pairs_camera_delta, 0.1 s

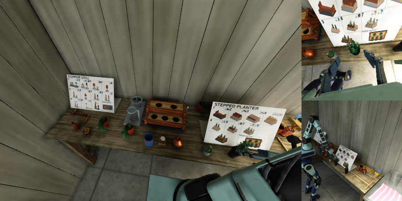R 515 263 549, -2 25 97, 100 -1 2, 90. Base. Camera 759, 0 -71 -71

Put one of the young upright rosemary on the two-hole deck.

position x=+3 y=+21 z=+16 rotation rx=-0.4 ry=+0.4 rz=-0.1 | base forward=+0 left=+0 turn_left=+0.0
